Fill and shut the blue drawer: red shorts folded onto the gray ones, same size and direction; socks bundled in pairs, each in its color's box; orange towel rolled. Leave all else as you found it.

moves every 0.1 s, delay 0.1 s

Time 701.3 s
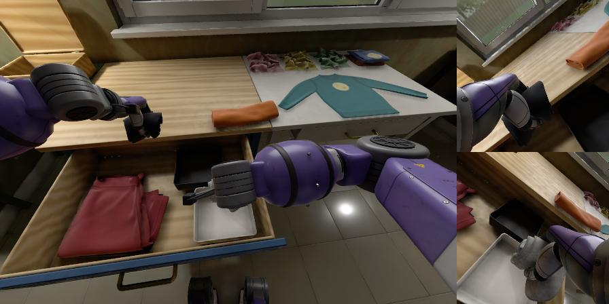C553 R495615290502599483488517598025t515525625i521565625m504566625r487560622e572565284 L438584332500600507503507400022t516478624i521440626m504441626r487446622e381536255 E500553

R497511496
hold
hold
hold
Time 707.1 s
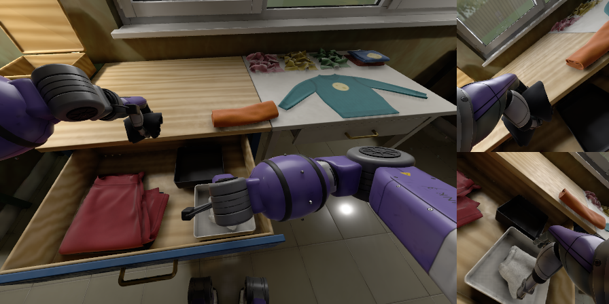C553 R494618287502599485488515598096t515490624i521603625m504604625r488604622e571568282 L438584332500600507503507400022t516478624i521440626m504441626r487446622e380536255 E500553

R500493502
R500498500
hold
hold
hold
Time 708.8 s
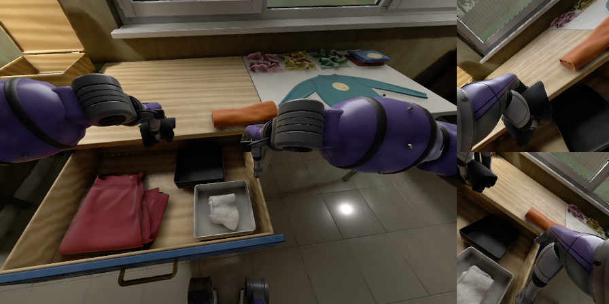C553 R516592313493600494482504598096t516481619i521609623m504613621r488614618e597549275 L448589332499600505508505400022t516478624i521440626m504441626r487447622e385539263 E500553

R524491534503498502500i500504497 L521513501
R523492535502498503500i500504497 L522514502499500499500
R521493536502498503500i500504497 L522514502
R519493537503498503500i500504497 L521515502
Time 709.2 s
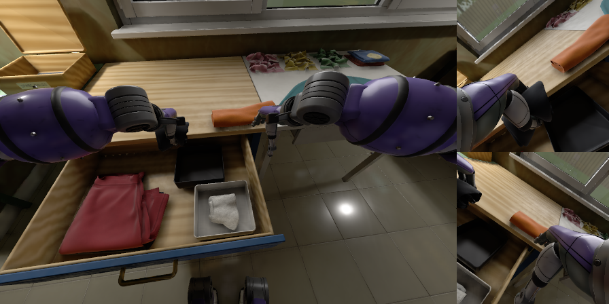C553 R527589328490599497478500598096t516481619i521609623m504613621r488614618e604544270 L457595333500600504508504400022t516478624i521440626m504441626r487447622e391544269 E500553

R517495537503498503500i500504497 L518516502e513508512
R516497538503499503500i500504497 L516518502e513508511
R512499536502498502500i500504497 L513518501500500500500e511509508
R509499537501498501500i501504497 L510520501499500500500
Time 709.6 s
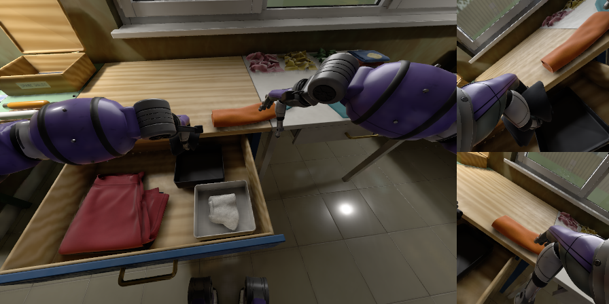C553 R534587345485599500476496597096t516481619i521609623m504613621r488614618e604543270 L465602333500600504508504400022t516478624i521440626m504441626r487447622e397547274 E500553

R508499539501498501500i501504497e486498514 L509524501
R506500539500497502500i500504497e483497516 L508526501
R505501540500497502500i500504497e478497520 L507529500
R503500539501498501500i500504497e475500520 L506529500499500500500
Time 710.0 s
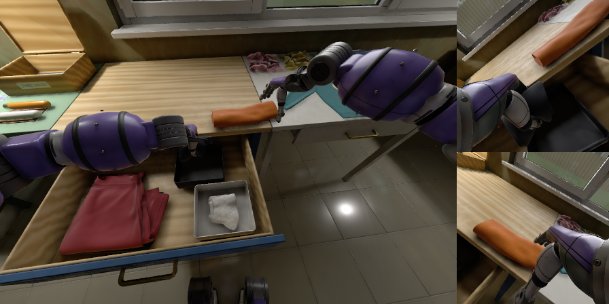C553 R537586362483599499471496596096t516481619i521609623m504613621r488614618e598542277 L469613334500600503508503400022t516478624i521440626m504441626r487447622e402553276 E500553

R502500532501498501500i500504497 L504524501
R501500524i500504497 L502518500
R500500513i500504497 L501510499
Ri501504498
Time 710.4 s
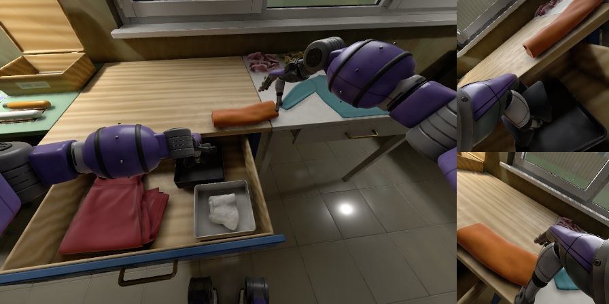C553 R538586374482598499469495595096t516481619i520609623m504613621r488614618e588542284 L470623334500600502508502400022t516478624i521440626m504441626r487447622e405558277 E500553

hold
hold
L500507501
L500514501
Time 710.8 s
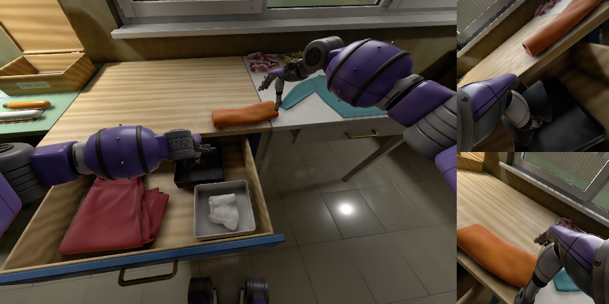C553 R538586375482598500469494595096t516481619i521609623m504613621r488614618e587542285 L470623334500600502508502400022t516478624i521440626m504441626r487447622e405558276 E500553

L500521500499500500500
L500525500
L500527500e507510500
L500527501e507509500
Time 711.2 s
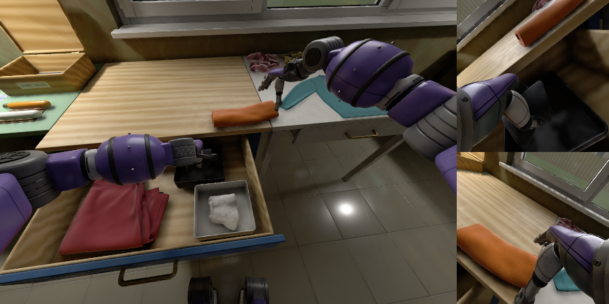C553 R538586375482598500469494595096t516481619i521609623m504613621r488614618e587542285 L470633334500600501508501400022t516478624i521440626m504441626r487447622e407562276 E500553

L500527501
L500526500499500500500
L500521500
L499515500
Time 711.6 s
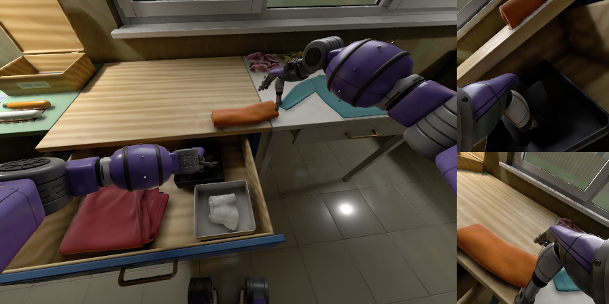C553 R538586375482598500469494595096t516481619i521609623m504613621r488614618e587542285 L470644334499600500508500400022t516478624i521440626m504441626r487447622e410567275 E500553

L500507500
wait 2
Li500501500r500500499
Lt499504501i500491502m500490502r500489502
Lt499518501i500473502m500477502r499471503
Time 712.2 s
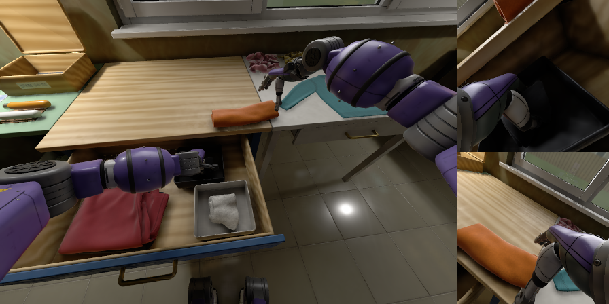C553 R538586375482598500469494595096t516481619i521609623m504613621r488614618e587543285 L470646334500600500508500400021t516477624i521441625m504442625r487447622e411569275 E500553

Lt500524500i500465500m500466501r500461500
Lt500522499i500470499m500472500r501471498
Li500476496m500476498
Li500485496m500480497r501492498
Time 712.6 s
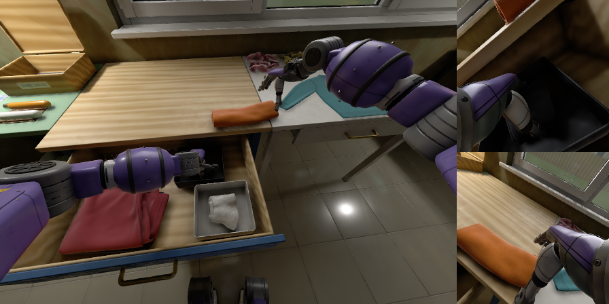C553 R538586375482598500469494595096t516481619i521609623m504613621r488614618e587543285 L470646334500600501508501400077t515501625i521407627m504411626r487408624e411569275 E500553

Lm500485497
Li500501500
Lt500497501i500499500m500503501
L500499500t500492501i500503501m500509502
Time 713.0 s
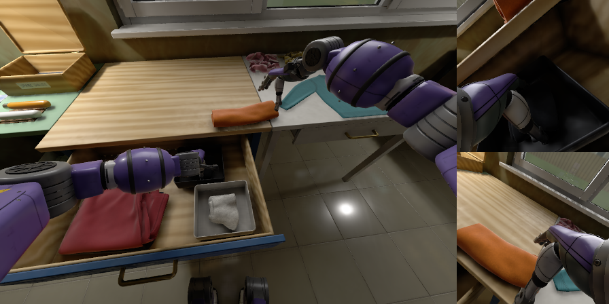C553 R538586375482598500469494595096t516481619i521609623m504613621r488614618e587542285 L470647334499600500508500400096t515506624i521393623m504391623r488401622e411569275 E500553

Lt500491501i500504501m500509502
hold
L500499500t501494500i500504502m500505501r500502500
Lt500498499m500504500r500503500
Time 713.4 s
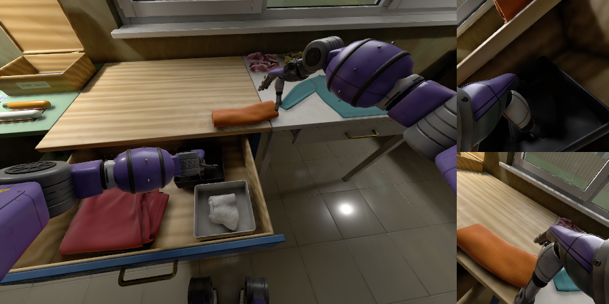C553 R538586375482598500469494595096t516481619i521609623m504613621r488614618e587542285 L470647334500600500508500400084t515497626i521397624m504400625r488400622e411569275 E500553

L500499500t500501500i500502501r500503500
Lt500502500m500502500r500504500
L500499500m500502500
Lt500501499
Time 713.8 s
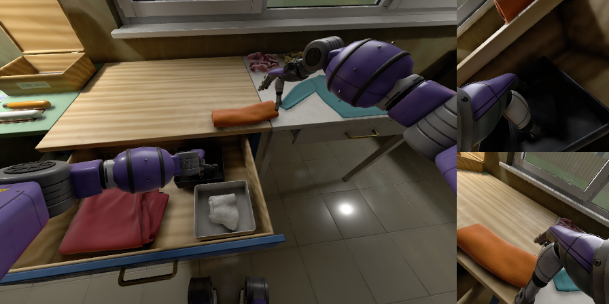C553 R538586375482598500469494595096t516481619i521609623m504613621r488614618e587542285 L470646334500600500508500400081t515497625i521399626m504404625r488405622e411569275 E500553

hold
Lt500502500
Lt500501500
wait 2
L500493500
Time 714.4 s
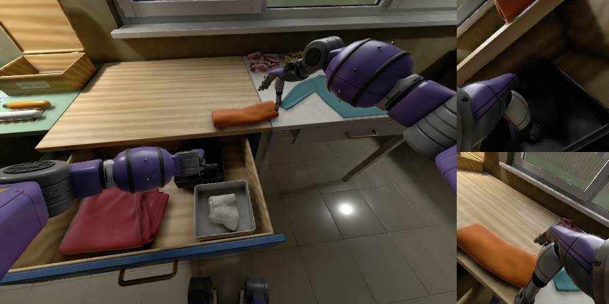C553 R538586375482598500469494595096t516481619i521609623m504613621r488614618e587542285 L470646334500600500508500400082t515499625i521399626m504405625r488406622e411569275 E500553

L500486500
L500481500e494489503
L500478500e494487504
L500476500
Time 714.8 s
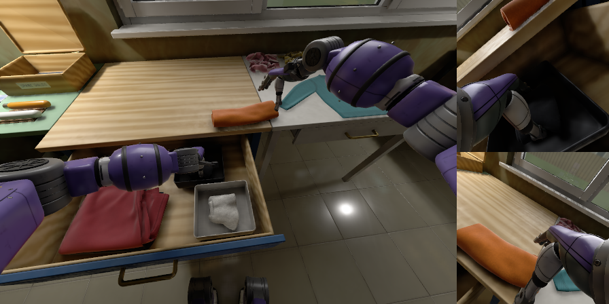C553 R538586375482598500469494595096t516481619i521609623m504613621r488614618e587542285 L470641334500600500508500400082t515499625i521399626m504405625r488406622e410566275 E500553

L500476499t500507500i500499499m500496500r500495500
L501476499r500494500
L501477498501500500500
L502477497501501500500i500498499
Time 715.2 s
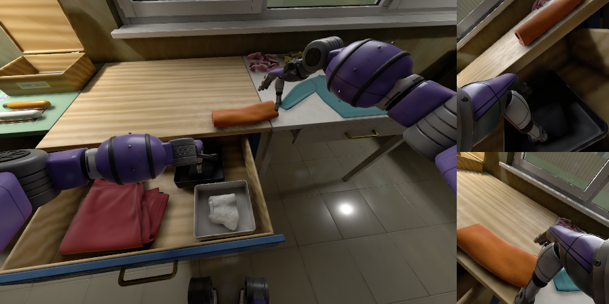C553 R538586375482598500469494595096t516481619i521610623m504613621r488614618e587543285 L470630334500600500508500400088t515504625i521401626m504402625r488402622e407562276 E500553

Ri500503498 L502476496501501500500e494488502
Ri500503498 L502477496501500500500i500498499
Ri500503498 L503478495501500500500
Ri500504497 L503482496501501500500
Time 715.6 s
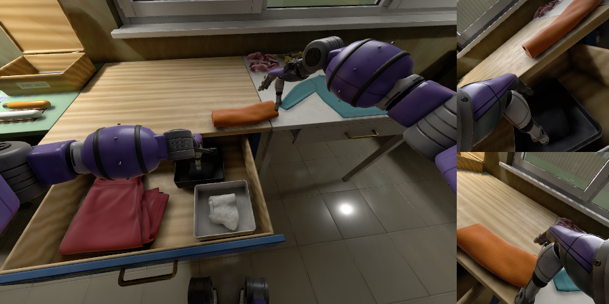C553 R538586375482598500469494595096t516481619i521609623m504613621r488614618e587542285 L471620332500600502507502400088t515506625i520404627m504401625r488400622e404557277 E500553

Ri500504497 L502487497i501495498
Ri500504497 L501493498i501496499
Ri500504497 Li500495498
Ri500504497 L500500500i500496499
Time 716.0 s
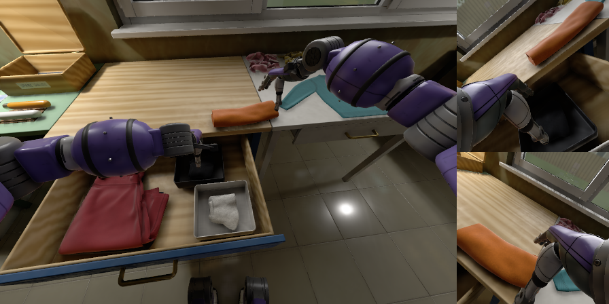C553 R538586375482598500469494595096t516481619i521609623m504613621r488614618e587542285 L472614331500600503506503400088t515506625i521404627m504401625r488400622e403555277 E500553

Ri500504497
Ri500504497 L501498500t500504499i500493498m500495500r500496500
R499500501499499500500 L503488501501500499500t500510497i500490496m500490499r500490498
R498501502 L505476502501500498500t500514494i500489495m500487496r500487496
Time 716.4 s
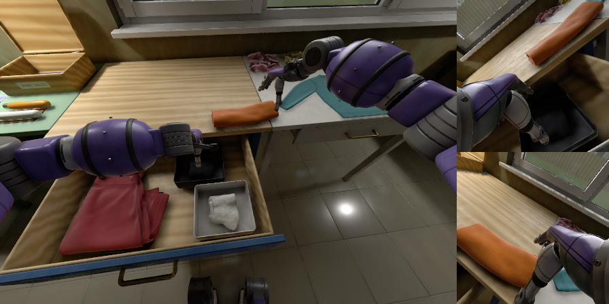C553 R538586375482598500469494595096t516481619i521609623m504613621r488614618e587542285 L472614331500600503506503400092t515506624i521400626m504400625r488399622e403555277 E500553

R496501503 L507466503501500497500i500491495e500484506
R496502504499499499500 L510462505501500496500t500504497i500492495
R496502504 L513466507501500496500i500494496
R496502503499499500500i501504497 L515474510500500496500
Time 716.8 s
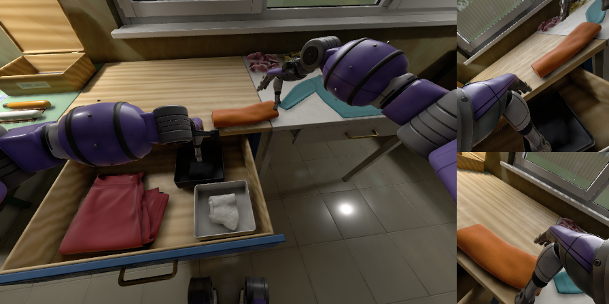C553 R537587376482598498468496595096t516481619i520609623m504613621r488614618e584542286 L476600332504600505507505400096t515519619i521390623m504387622r488386618e403550279 E500553

R497501503 L517480518500500496500
R497501502500499500500 L519483527500499497500
R498502502500499499500i500504497 L520486534500499497500e523492517
R499503502499499499500i500504497 L520488539500500497500e526492517
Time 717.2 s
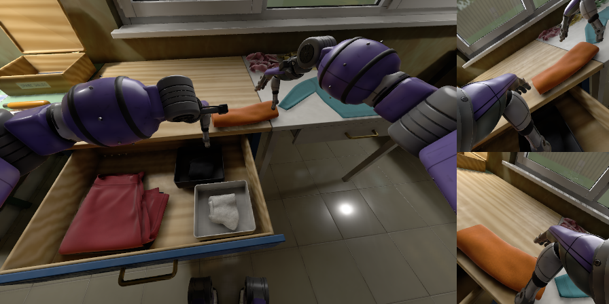C553 R535587377482598497466497594096t516481619i521609623m504613621r488614618e582542288 L483591340510599505508504400096t515519619i521387620m504387621r488386618e410547284 E500553

R498502503i500504497 L518491541500500496500e527495515
R496503503i500504497 L517495541500499496500e528497514
R496505502500499500500i500504497 L515503538500499497500e528500512
R497507502i500504497 L513509535500499498500e528503509
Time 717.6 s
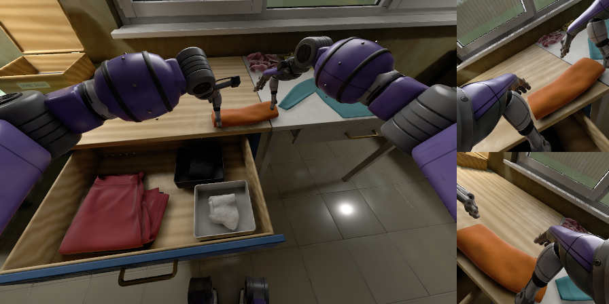C553 R534589378483598496465498594096t516481619i521609623m504613621r488614618e579543289 L492587357515599504508503400096t515519619i521387620m504387621r488386618e421544291 E500553

R498507503500499500500i500504497 L509512529e525504507
R498506502 L505512520501499499500e517504504
R499503501500499500500 L502508511
hold
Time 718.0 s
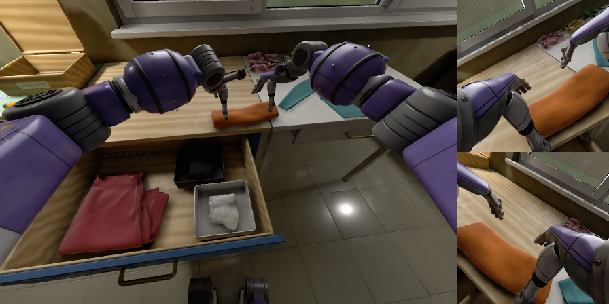C553 R533592379483598495464498593096t516481619i521609623m504613621r488614618e577544290 L496591370517598503510501400096t515519619i521387620m504387621r488386618e432545294 E500553

L500501500
Ri501504497
R500501500i501504497 L500502500
R500506500i500504497 L500506500
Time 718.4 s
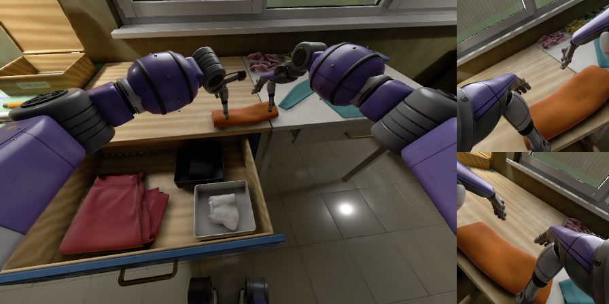C553 R533592379483598495463498593096t516481619i521609623m504613621r488614618e577544290 L497592371517598504510502401096t515519619i521387620m504387621r488386618e433546294 E500553

R500511500i500504497 L500512500
R500517500i500504497 L500517500
R500521500i500504497 L500520500
R499522500i500504497 L500522500
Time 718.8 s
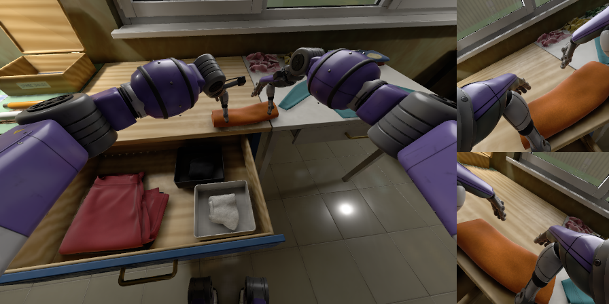C553 R533596379483598495463498593096t516481619i521609623m504613621r488614618e576546290 L496596371517598504510502401096t515519619i521387620m504387621r488386618e433548294 E500553

R500522500i500504497 L500522500
R500517500i501504497 L500517500
R500512500i501504497 L500512499
R500506500i500504497 L500507500
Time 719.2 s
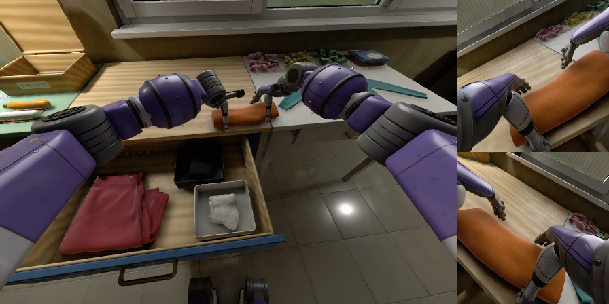C553 R533605379483598495463498593096t516481619i521609623m504613621r488614618e574551289 L497605370517598504510502401096t515519619i521387620m504387621r488386618e434553293 E500553

R500502500i500504497
Ri500504497
Ri500504497
Rt499501501i500496502m500497502r500497502 Lt500499501i500501501m500503502r500503502
Rt499506504i500489503m500492504r500491504 Lt500494504i500506504m500508504r500509504
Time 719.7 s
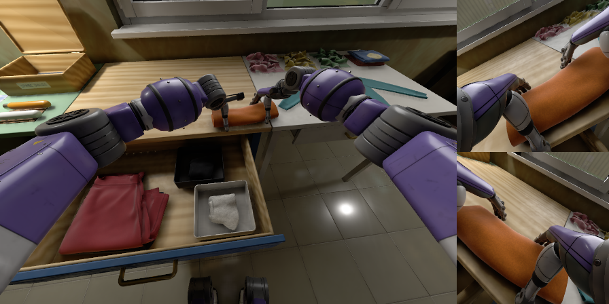C553 R533607379483598495463498593096t516481619i521609623m504613622r488614618e573551289 L497607371517598504510502401096t515519619i521387620m504387622r488386618e435554293 E500553

Rt499510505i500486502m500488503r500487503 Lt500490505i500510505m500512503r500513503
Rt500511504m500488502r500488502 Lt500489504i500513504m500512502r500512502
Rt500511502i501491499m500489500r500489500 Lt500489502i500511502m500511500r500510500
Ri501489500m500488500r500488500 Li500509501m500512500r500512500
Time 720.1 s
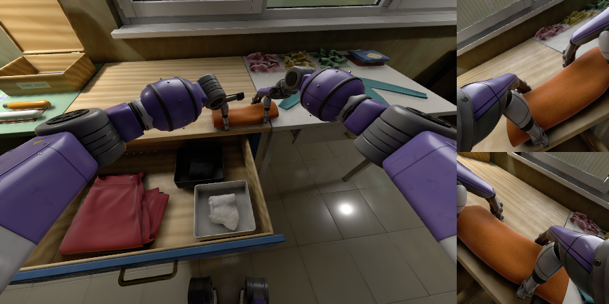C553 R533607379483598495463498593090t515492624i521594625m504600625r488599622e573551289 L497607371517598504510502401093t515508624i521400625m504400625r488401622e435554293 E500553

Ri500487500m500488500r499488500 Li500511500m500512500r500512500
Rt500506500i500487500m500488500r499487500 Lt500496500i500511500m500512500r500513500
Rt500511500i500495500m500488500r500488500 Lt500491500i500511500m500512500r500512500
Rt500513500i500496500m500494500r500495500 Lt500488500i500511500m500510500r500505500
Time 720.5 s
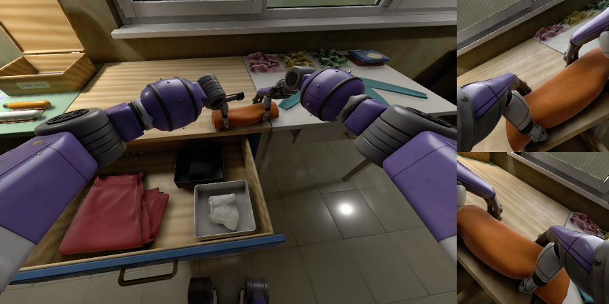C553 R533607379483598495463498593066t515500624i521579625m504584625r487583621e573551289 L497607371517598504510503401072t515501624i521413625m504415625r488417621e435554293 E500553

Rt500513500m500495500r500496500 Lt500488500i500504500m500505500r500505500
Rt500502500i500499500m500499500r500496500 Lt500488500i500505500m500503500
Rt500504500i500496500m500497500r500493500 Lt500498500r500506500
Rt500506500i500494500m500496500r500493500 Lt500495500i500506500m500504500r500506500
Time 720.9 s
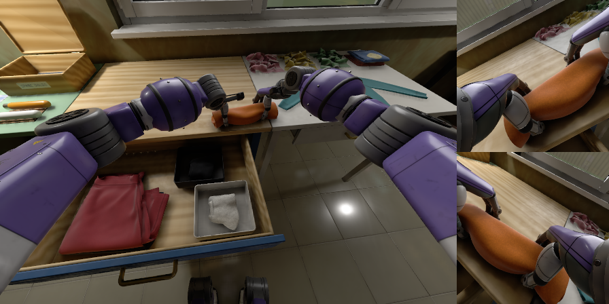C553 R533607379483598495463498593053t515510624i521577625m504579625r487577622e573551289 L497607371517598504510503401050t515487625i521422626m504422625r488423622e435554293 E500553

Rt500507500 Lt500495499i500506499m500505499r500506500
Rt500507500i500495500m500496500r500496500 Lt500494499i500505499m500505499r500505500
Rt500507499i500495499m500496499r500496500 Lt500495500i500505500m500505500r500505500
Ri500495499r500496500 L500500500t500498500
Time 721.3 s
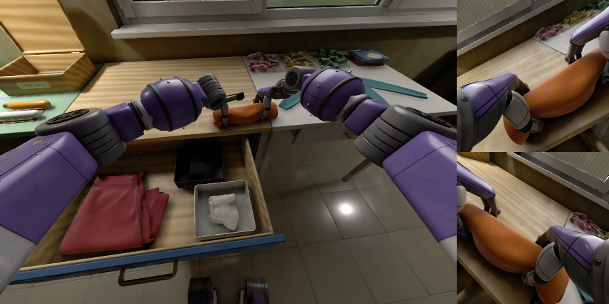C553 R533607379483598495463498593043t515515624i521572625m504574625r487570622e573551289 L497607371517598504510502401040t516483624i521428625m504427624r488430622e435554293 E500553

Rt500503500i500496500m500497500r500496500 Lm500503500r499504500
Lt499499500i500502500m500503500r500504500
Rr500497500
R500500500i500498500m500498500r500497500 Lr500503500
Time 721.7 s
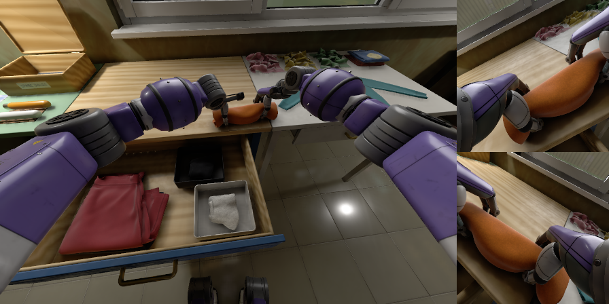C553 R533607379483598495463498593037t516518624i521569625m504570625r487566622e573551289 L497607371517598504510502401036t516482624i520431625m504431625r488435622e435554293 E500553

Rr500497500 L500500500i500502500m500502500
Rr500497500 Lr500502500
Ri500498500m500499500 Lr500502500
hold
Rm500499500 L500500500m500501500
Rr500498499
hold
R500500500i500498500m500499500 Lm500501500r500501500
Rr500499500 L500500500
hold
Rt499502500
Rr500498500 Lt500498500r500501499
R500495500m500499500 L500494500m500501500
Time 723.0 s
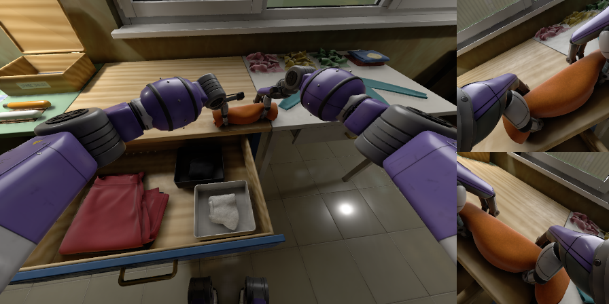C553 R533606379483598495463498593035t516517624i521567626m504567625r487562622e573551289 L497607370517598504510502401035t515482624i520432626m504433625r487438622e435554293 E500553

R500486499i500498500 L500486500499500500500
R500477498499501500500t500503500 L499477499i501502500r500501500e496486504
R499472497m500499500e509484501 L499472497499501500500m500501500e494483504
R498474495i500498499r500499500 L498474496499502501500t500498500r500501500
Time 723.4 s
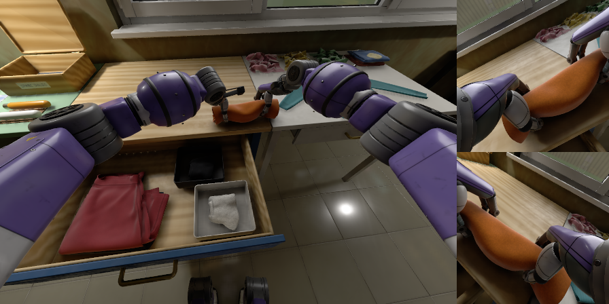C553 R533601379483598495464499593033t515518625i521566626m504566625r487561622e575549289 L496601370517598503510502400033t515481624i521433626m504434625r487438621e434550293 E500553

R498480493499501501500m500499500r500498500 L498480495499502501500m500501500r500502500
R497486490499503502500t500502500i500498500 L496486493500502501500m500501500
R495489487501504502500 L494489491501503501500i500501500m500501500
R493491484501504502500m500499500 L493491488501504502500t499498500m500501500
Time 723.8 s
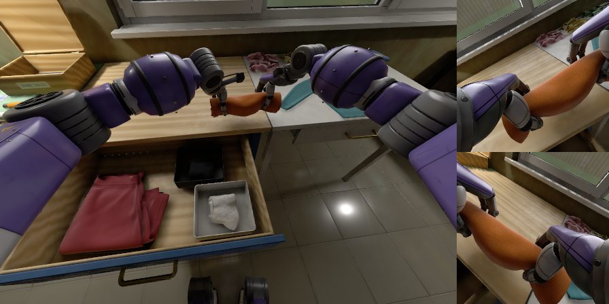C553 R532592376482598494466499594031t515519625i521565625m504566625r487560622e580544288 L495592368516599502507501400031t516480624i521433626m504435625r487440622e430546294 E500553

R491492480501504502500t500503499i500498499r500498499 L490492486502504502500i500502500r500501500
R489494476501504502500m500498500 L487493483502504502500m500501500
R486495472501505502500t500503500 L485495480501504501500t500498500r500502500
R485495470501505502500e516497490 L484496478501504501500i500502500m500502500
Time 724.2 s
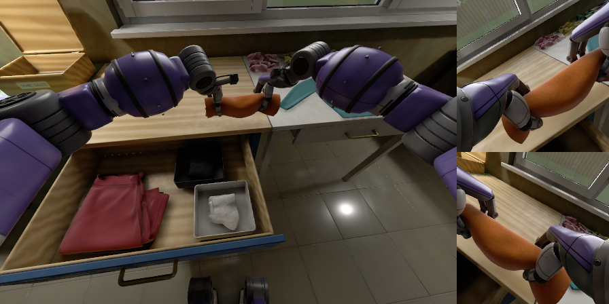C553 R528588367479598498472496596029t515520624i521564625m504565625r487559622e588544284 L491588362513599505501504400029t515480625i521435626m504436625r487440622e422545291 E500553

R483496467501504503500 L482497476501504502500t500497500e473496487
R485497470500503503500 L484498478501503502500r500502500e477495488
R488500476500503502500i500498500 L488499483501503501500i500502500m500502500
R493500486 L492500490t500497500r500502500
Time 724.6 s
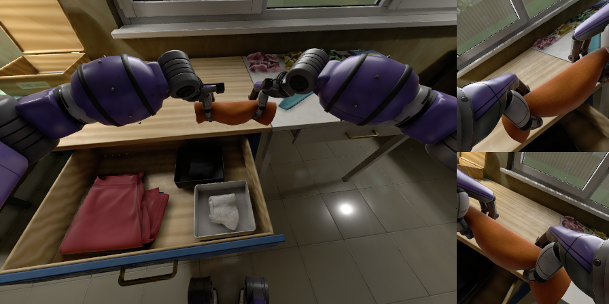C553 R521587354476597501479493598028t515521625i521564625m504564625r487559622e594544279 L483587352511599506496507400027t515478625i521436626m504438626r487442622e411544286 E500553

R497500495 Li500503499r500502499
R499500499t500503500r501498500 Lt499496499m500502499r500502499
Rm500499500 L501500500r500502499
Ri500498500r500498500
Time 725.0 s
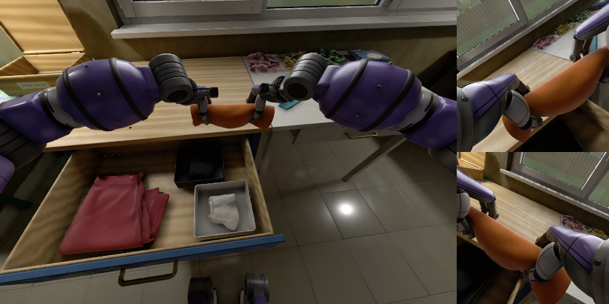C553 R519587350475597502481493598028t515521625i521563625m504564625r487559622e595544278 L481587350511599506494507400024t516478625i521437625m504439625r487443622e408544284 E500553

Lm500501500
Ri500497500m500498500r500498500
Rt500504500 B500501500
Rt500504499r500498499 B499504501
Rt500505499i499497499m500498499r500497499 B498508501
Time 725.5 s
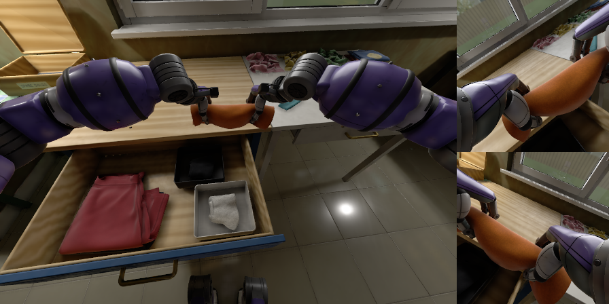C553 R518587350475597502480493598026t515521625i522562626m504562626r487557622e595544279 L481587349511599506494507400023t515477624i521438625m504439625r487443622e408544284 E500553

B497512502
Rm500498500 B496515503
L499500500 B496518503
B495522503
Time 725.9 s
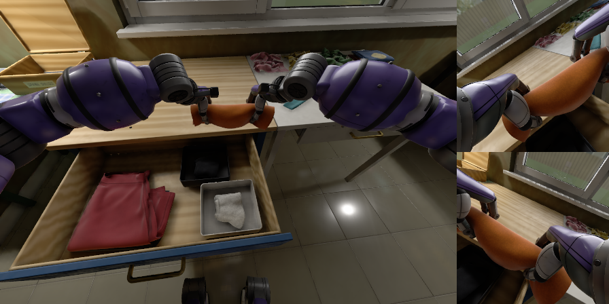C553 R519587350475597502480493598024t515522625i521561626m504561625r487556622e596544279 L481587350511599506494507400023t515477624i521438625m504440625r487443622e409544285 E500553

B494525504
B493527505
B493530506
B492532506
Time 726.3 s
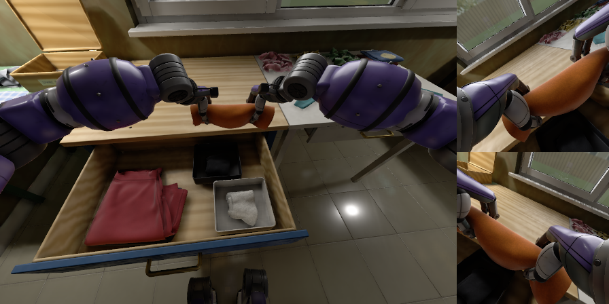C553 R519587350475597502480493598024t515522625i521561626m504561626r487556622e597544279 L481587350511599506494507400023t515477624i521438625m504440625r487443622e410544285 E500553

B492534506
B491536506
B491537506
B491537506
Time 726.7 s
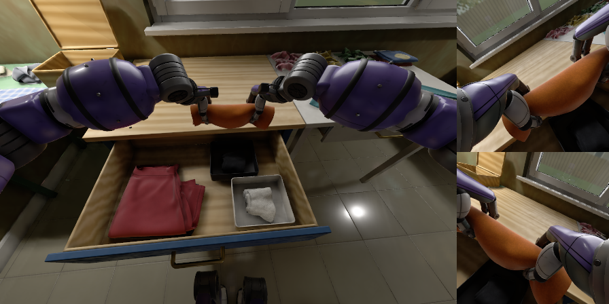C553 R519587350475597502480493598024t516522625i521561626m504561626r487556622e597544279 L481587350511599506494507400023t515477624i521438625m504440625r487444622e410544285 E500553

B491538506
B491538507
B490538507
B490537507
